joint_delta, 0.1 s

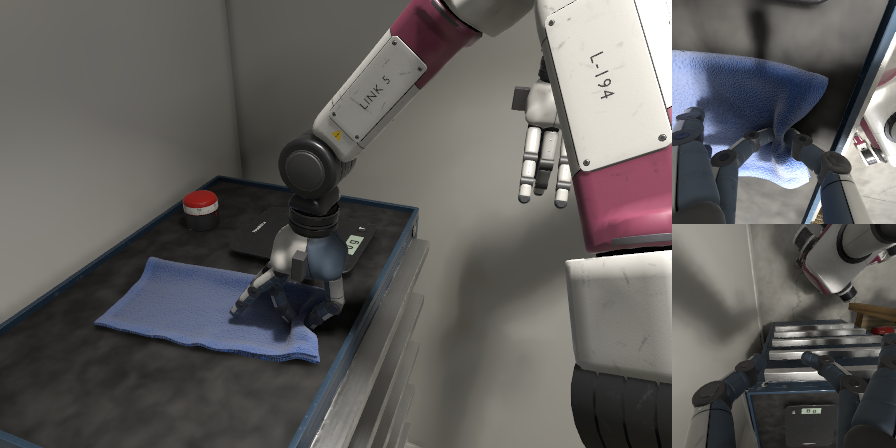R joints 128 22 79 97 -61 -88 -66, 489 -50 1114, 0 0 -100, -73 68 0, 40, tips 0 -30 145, 23 102 129, 0 28 146, -23 102 129. L joints 152 -12 -23 117 36 -34 7, 483 338 979, 7 8 -99, -64 -76 -10, 6, tips 0 7 145, 23 -91 139, 0 -17 146, -23 -90 139. Torso joints 197. Camera -31 522 1425, 80 -36 -48, -41 -91 0

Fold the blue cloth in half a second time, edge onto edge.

R500499500499500499500501t500500500i500500500m500501500r500500500 L497502500499500500500494t500490495i500507504m500514495r500507504
